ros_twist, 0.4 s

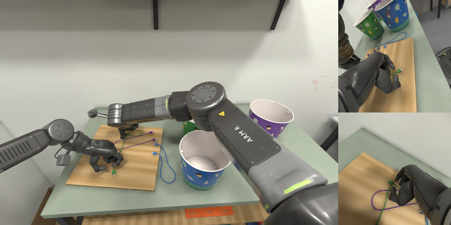R 654 -70 35, 6 10 -99, 87 -49 0, 9, tips 17 30 107, 18 65 108, 7 43 74, -10 40 66, -22 40 59. L 495 21 36, -12 -1 -99, 0 100 -1, 9, tips 18 -30 106, 18 -64 107, 6 -43 74, -10 -40 66, -22 -39 60. Base. Camera 91 -35 567, 72 -33 -61, -40 -92 1

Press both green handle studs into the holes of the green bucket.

right_twist: {linear: {x: 0.020, y: -0.003, z: -0.022}, angular: {x: 0.02, y: -0.01, z: 0.13}}
right_gripper: {position: 0.009}
right_thumb: {thumb_x: 0.000, thumb_y: 0.000, thumb_z: 0.000}
right_index: {index_x: 0.000, index_y: 0.000, index_z: 0.000}
right_middle: {middle_x: 0.000, middle_y: 0.000, middle_z: 0.000}
right_ring: {ring_x: 0.000, ring_y: 0.000, ring_z: 0.000}
right_little: {little_x: 0.000, little_y: 0.000, little_z: 0.000}
left_twist: {linear: {x: -0.009, y: -0.013, z: -0.024}, angular: {x: 0.02, y: -0.01, z: 0.00}}
left_gripper: {position: 0.009}
left_thumb: {thumb_x: 0.000, thumb_y: 0.000, thumb_z: 0.000}
left_index: {index_x: 0.000, index_y: 0.000, index_z: 0.000}
left_middle: {middle_x: 0.000, middle_y: 0.000, middle_z: 0.000}
left_ring: {ring_x: 0.000, ring_y: 0.000, ring_z: 0.000}
left_little: {little_x: 0.000, little_y: 0.000, little_z: 0.000}
cmd_vel: {linear: {x: 0.000, y: 0.000}, angular: {z: 0.000}}
